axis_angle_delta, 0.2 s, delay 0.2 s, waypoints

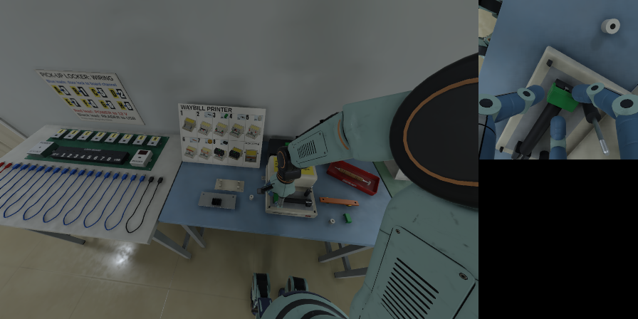R 352 90 90, 0 0 -100, 100 -2 0, 35, tips 0 -25 146, 22 13 147, -22 13 147. Base. Camera 50 217 692, 63 6 -78, 9 -100 0

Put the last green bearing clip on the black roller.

position: -0.3 -1.5 1.2; rotation: -0.15 0.12 0.98 0.5; thumb: 0.0 0.0 0.0; index: 0.0 0.1 0.0; middle: 0.0 0.0 0.0
base: -0.1 0.0 0.0
